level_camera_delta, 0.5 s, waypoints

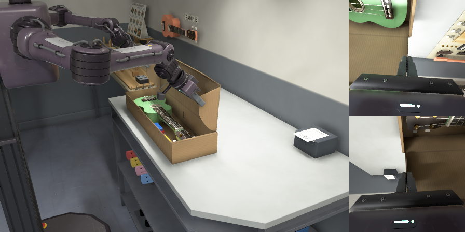R 89 451 1110, 59 76 28, -44 1 90, 3. L -156 452 1658, 61 75 25, -38 -1 93, 3. Base. Camera 683, -1 41 91, 100 2 0

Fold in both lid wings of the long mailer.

R466527489514504472497 L469528483511496471497 B500500500
